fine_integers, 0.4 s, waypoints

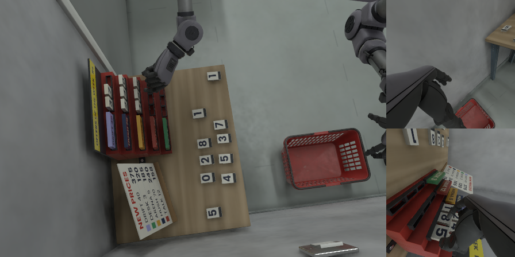R 230 -477 134, 23 -84 -48, 97 20 10, 29, tips 16 16 125, 23 76 126, 5 44 71, -11 41 62, -27 38 57. L 334 257 187, -17 -8 -98, -98 -10 18, 96, tips 15 12 123, 26 -105 124, 5 -106 125, -16 -106 122, -40 -102 103. Base. Camera 590 -263 1101, -22 -3 -98, -13 99 0
23027,-47706,13407,14100,16351,-7141,2854,1620,1613,12488,2307,7569,12558,500,4364,7056,-1145,4083,6235,-2724,3830,5669,33395,25686,18656,22066,-19774,-1074,9600,1501,1199,12308,2592,-10545,12443,500,-10621,12529,-1612,-10634,12168,-3973,-10204,10318,0,0,0

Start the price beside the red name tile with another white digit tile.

21256,-41539,11267,17730,19819,-5164,2925,1587,1606,12487,2344,7597,12557,500,4364,7323,-1151,4005,6535,-2731,3750,5915,33414,25710,18671,22067,-19774,-1072,9600,1500,1198,12308,2592,-10544,12443,500,-10621,12530,-1612,-10634,12168,-3973,-10203,10318,-26,-37,1
